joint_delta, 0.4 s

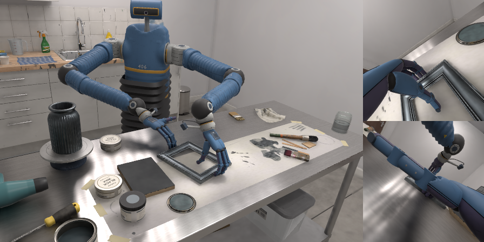R joints 86 7 -96 81 -127 25 -137, 771 346 -9, 13 41 -90, 53 74 41, 73, tips 143 16 43, 23 105 143, 6 103 143, -11 107 138. L joints 90 49 -88 67 -124 76 -98, 939 565 21, 6 -11 -99, -53 -85 6, 82, tips 15 7 142, 23 -90 142, 6 -90 142, -11 -90 137. Torso joints 338. Camera 1889 616 647, -90 -16 -42, -20 98 6

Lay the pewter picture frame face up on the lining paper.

R520477509497507530518508t500500500i500507499m500508500r500505500 L517513507504514514474484t500499500i500509500m499511499r501509499
